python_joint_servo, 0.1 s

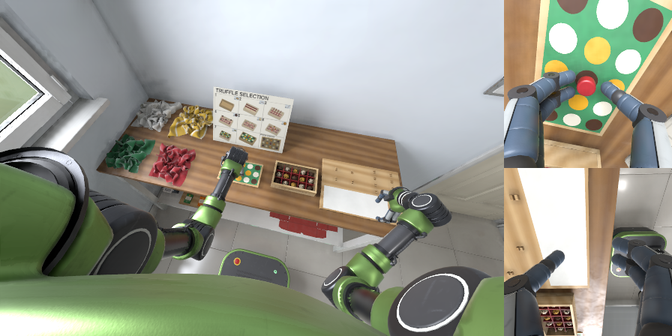R joints 38 1 108 26 -79 140, 453 -449 942, 0 0 -100, -100 -8 0, 60, tips 0 -39 146, 12 38 147, -12 38 146. L joints -7 5 86 -16 -53 -155, 559 188 834, 0 0 -100, 97 23 0, 32, tips 0 25 145, 12 -24 146, -12 -24 147. Torso joints 720. Base. Camera 98 15 1709, 48 12 -87, 23 -97 0
right.servo_j([0.662, 0.016, 1.892, 0.460, -1.371, 2.435])
right.gripper.move(0.060)
right.move_thumb(0.000, -0.039, 0.146)
right.move_index(0.012, 0.038, 0.147)
right.move_middle(-0.012, 0.038, 0.146)
left.servo_j([-0.117, 0.083, 1.501, -0.277, -0.933, -2.700])
left.gripper.move(0.032)
left.move_thumb(0.000, 0.025, 0.145)
left.move_index(0.012, -0.024, 0.146)
left.move_middle(-0.012, -0.024, 0.147)
torso.move(0.720)
base.move(0.000, 0.000, 0.000)

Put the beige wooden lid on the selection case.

right.move_middle(-0.012, 0.038, 0.147)
left.servo_j([-0.116, 0.082, 1.498, -0.277, -0.929, -2.699])
left.gripper.move(0.030)
left.move_thumb(0.000, 0.023, 0.145)
left.move_index(0.012, -0.023, 0.146)
left.move_middle(-0.012, -0.022, 0.147)
